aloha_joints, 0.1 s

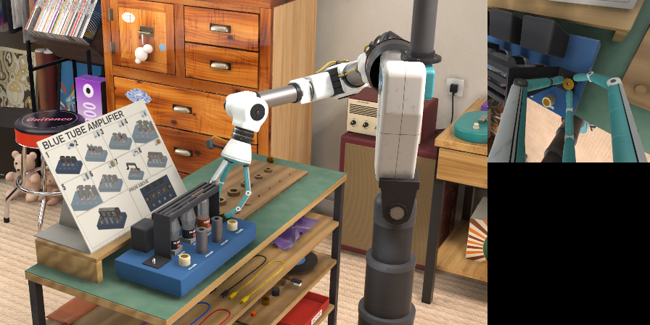R joints 31 64 -47 113 -110 64 -13, 456 -187 75, 24 33 -91, -56 -72 -41, 27, tips 0 -18 198, 19 6 198, -18 12 199. Torso joints 488. Base. Camera 149 1747 992, 12 -92 -37, -99 -13 1
[0.544, 1.112, -0.821, 1.974, -1.918, 1.116, -0.233, 0.15, 0.000, -0.018, 0.198, 0.019, 0.006, 0.198, -0.018, 0.012, 0.199, 0.488, 0.000, 0.000, 0.000]

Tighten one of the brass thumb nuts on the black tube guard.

[0.647, 1.042, -0.879, 1.744, -1.642, 1.253, -1.011, 0.16, 0.000, -0.018, 0.198, 0.019, 0.007, 0.198, -0.019, 0.014, 0.200, 0.488, 0.000, 0.000, 0.000]
